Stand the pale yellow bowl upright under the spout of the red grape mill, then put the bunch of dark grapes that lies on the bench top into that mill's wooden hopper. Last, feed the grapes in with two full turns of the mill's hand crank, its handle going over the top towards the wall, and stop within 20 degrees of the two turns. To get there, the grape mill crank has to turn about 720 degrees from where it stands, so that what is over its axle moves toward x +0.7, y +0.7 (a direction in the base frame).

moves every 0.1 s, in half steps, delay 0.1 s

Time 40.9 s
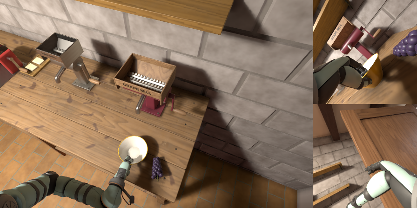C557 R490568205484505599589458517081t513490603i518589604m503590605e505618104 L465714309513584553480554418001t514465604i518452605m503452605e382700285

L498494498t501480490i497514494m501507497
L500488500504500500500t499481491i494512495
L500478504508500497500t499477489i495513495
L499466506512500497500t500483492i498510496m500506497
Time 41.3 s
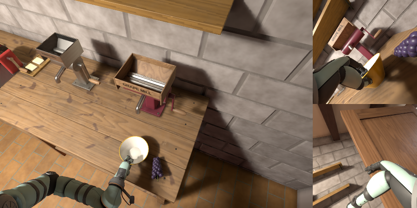C557 R490568204484505599589458517081t513490603i518589604m503590605e505618104 L465713309513583555481556420000t514466604i518453605m504452605e383700284

L499458508516500496500
L499456508516500496500t502482492i499511495e508492515
L499458506516500496500t502483493i500512495m500508496e508490515
L498470502t503481491i500514494m500510495e505494510
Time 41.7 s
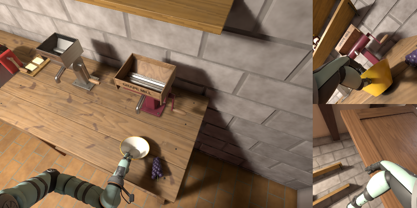C557 R490568205484505599589458517081t513490603i518589604m503590605e505618104 L465705311515576563482564426001t512465603i517452605m504450606e383699287

Lt505478489i499515493m500511494
Lt505476489i498515493m500512494
L498494498504500498500
Lt506477488m501512493
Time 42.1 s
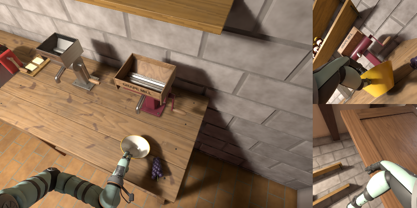C557 R490568205484505599589458517081t513490603i518589604m503590605e505618104 L465702312516575565482566427001t511465603i516453605m503450606e384698288

hold
L498494502
L503488524
L507480549
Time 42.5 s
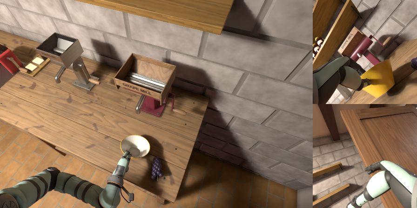C557 R490568205484505599589458517081t513490603i518589604m503590605e505618104 L466702313516574565483567428001t510466603i514453604m504451606e384698288

L510478571500500500500
L511482587498500500500e504464554
L512494593498500500500e504458556
L512508589t508477489e503460548
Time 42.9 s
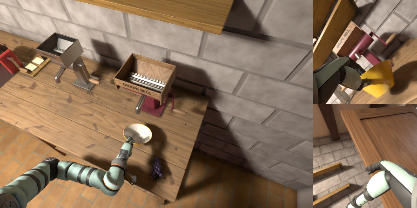C557 R490568205484505599589458517081t513490603i518589604m503590605e505618104 L468700330515576564482566427001t510466603i514453604m504451605e384692297

L510526571500500500500e503470532
L505540548e504484518
L501540524e503494506
L499534508e502500500
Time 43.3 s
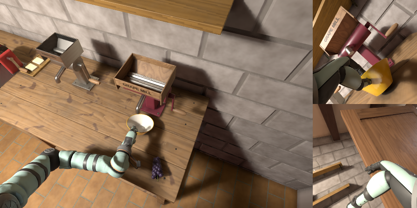C557 R490568205484505599589458517081t513490603i518589604m503590605e505618104 L470707344515576563482565426000t513465603i514454604m504452605e385686305

L498526502
L496524502t503477489i503515493m500509496
L496514502
hold
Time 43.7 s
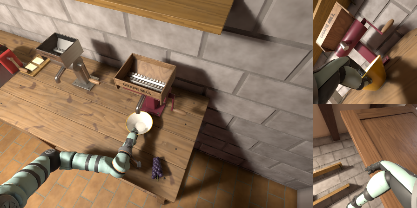C557 R490568204484505599589458517081t513490603i518589604m503590605e505618104 L470714345515576563482565426000t514466604i514455604m504454604e385686304

hold
Lt502476488m500508496
L498500498498500500500t501482492i503512495m500506497
L498498498t500494498i501504499m500502499
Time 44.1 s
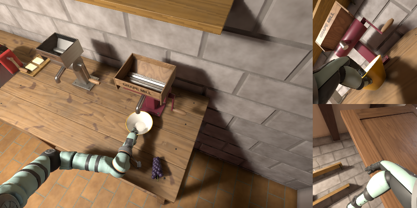C557 R490568205484505599589458517081t513490603i518589604m503590605e505618104 L470714345515576563482565426000t514465604i514454604m504453604e385686304

Lt500501500i499500500m500499500
L500496496t500501500i498500500
L499494494t500502500i499499500m500499500
L497486492t500502500i499498499m500498500
